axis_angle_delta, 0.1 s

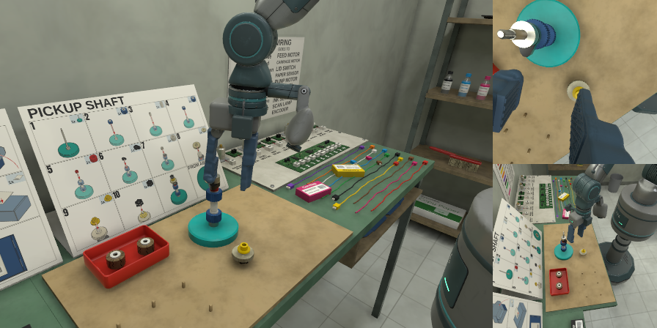R 547 155 966, 1 0 -100, -94 -35 -1, 49. Base. Camera 283 630 1248, 43 -80 -41, -87 -50 6

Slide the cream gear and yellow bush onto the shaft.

position: -3.1 1.3 -4.4; rotation: 0.00 0.02 -1.00 5.1
base: 0.0 0.0 0.0
